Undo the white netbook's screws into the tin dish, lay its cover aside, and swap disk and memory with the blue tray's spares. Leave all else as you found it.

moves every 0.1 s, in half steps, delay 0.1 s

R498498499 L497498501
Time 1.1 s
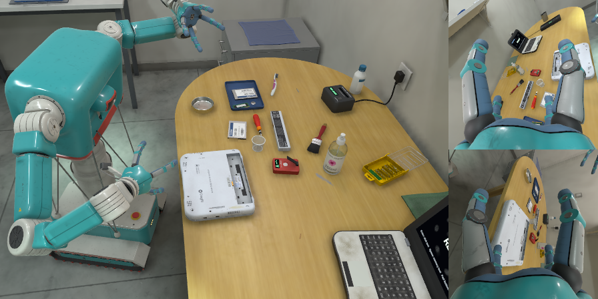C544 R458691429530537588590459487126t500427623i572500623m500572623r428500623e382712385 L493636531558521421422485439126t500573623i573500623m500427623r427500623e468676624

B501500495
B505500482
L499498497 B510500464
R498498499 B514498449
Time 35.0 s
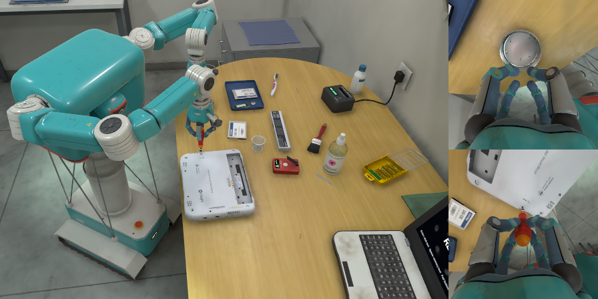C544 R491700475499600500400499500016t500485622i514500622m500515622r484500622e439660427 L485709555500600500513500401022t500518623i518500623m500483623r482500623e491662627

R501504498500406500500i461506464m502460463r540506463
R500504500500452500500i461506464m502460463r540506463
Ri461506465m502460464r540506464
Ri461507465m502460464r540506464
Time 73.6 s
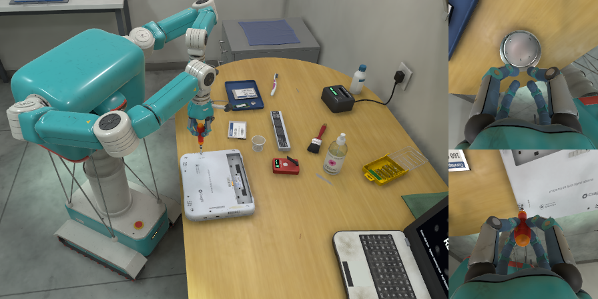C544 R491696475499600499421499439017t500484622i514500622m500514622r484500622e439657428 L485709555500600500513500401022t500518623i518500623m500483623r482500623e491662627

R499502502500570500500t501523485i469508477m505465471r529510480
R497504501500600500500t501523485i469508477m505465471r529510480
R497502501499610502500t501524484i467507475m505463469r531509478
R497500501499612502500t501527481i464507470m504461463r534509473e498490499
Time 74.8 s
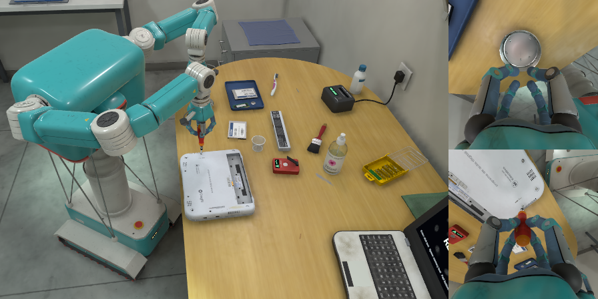C544 R491698475499600501487499599016t500485622i514500622m500515622r484500622e438655427 L485709555500600500513500401022t500518623i518500623m500482623r482500623e491662627

R498498499500612500500t501530477i461506464m504460463r538508467
R498498499500612500500t501530477i461506464m504460463r538508467e498488499
R499498502499612502500t501530477i460506463m504460463r538508467
R499498502499610502500t501530477i460506463m504460463r538508467
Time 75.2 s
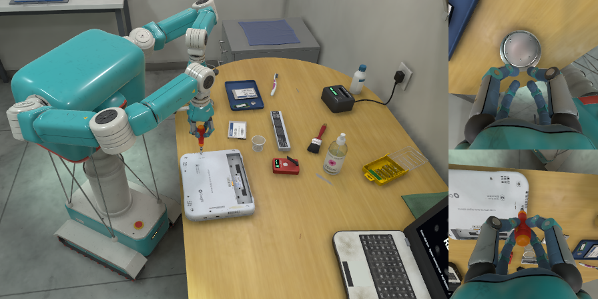C544 R491698475501600501565499576016t500485622i514500622m500515622r484500622e437653427 L485709555500600500513500401022t500518623i518500623m500483623r482500623e491662627

R500500500499612502500t501530477i460506463m504460462r538508466e499488504
R500498500500612500500t501530477i461506464m504460463r538508467
R497498501500612500500t501530477i461506464m504460463r538508467
R497498501499612502500t501530477i460506463m504460462r538508466
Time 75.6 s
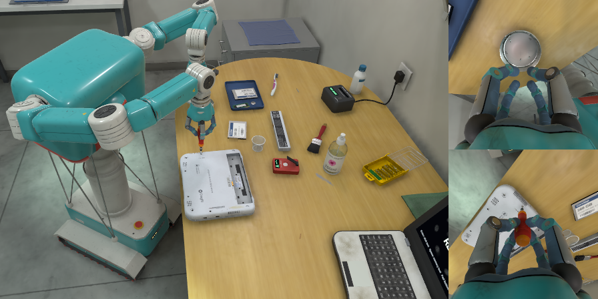C544 R492699475501600501600499504016t500485622i514500622m500515622r484500622e437650427 L485709555500600500513500401022t500518623i518500623m500482623r482500623e491662627

R498498499499612502500t501530477i460506463m504460462r538508466e498484506
R498498499500612500500t501530477i460506463m504460462r538508466
R498498499498614499500t501530477i461506464m504460463r538508467
R497498501499612502500t501530477i461506464m504460463r538508467e497484507
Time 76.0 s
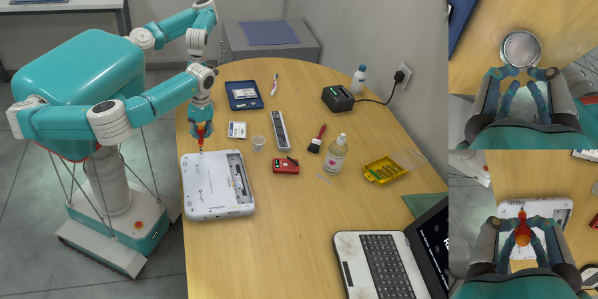C544 R491699475501600500571499429016t500485622i514500622m500515622r484500622e436648428 L485709555500600500513500401022t500518623i518500623m500483623r482500623e491662627

R497500501499612502500t501530477i460506463m504460462r538508466
R497500501500612500500t501530477i460506463m504460462r538508466
R497500501500612500500t501530477i460506463m504460462r538508466e496484505
R498502499499588502500t501530477i461506464m504460463r538508467
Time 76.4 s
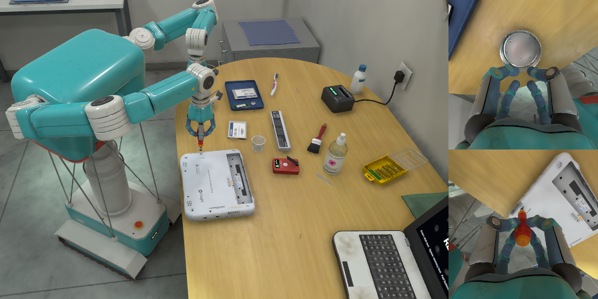C544 R491699475500600499495499400016t500485622i514500622m500515622r484500622e435645429 L485709555500600500513500401022t500518623i518500623m500482623r482500623e491662627

R497504501500544500500t501530477i461506464m504460463r538508467
R497504501500486500500t501528479i462507467m505462466r536509470
R500502500500432500500t501523485i468508476m506468476r530510479
R500502500501398498500t501525483i466507473m505465472r532509476
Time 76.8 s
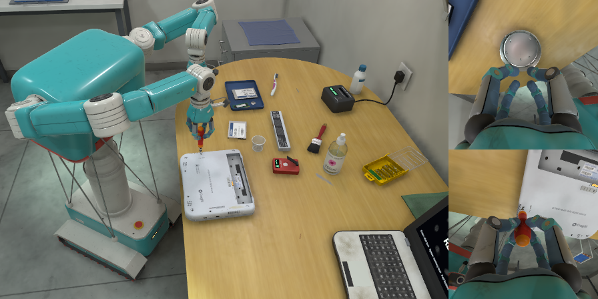C544 R491700475500600499462499407016t500484622i514500622m500515622r484500622e435643429 L485709555500600500513500401022t500518623i518500623m500482623r482500623e491662627

R499502502501386498500t501528480i463507468m504460462r536509471e504514495
R499502502500386500500t501530477i460506463m504457455r539508467
R499502502500386500500t501530477i460506463m504459460r539508467
R500502500501384498500t501530477i460506463m505461465r538508467
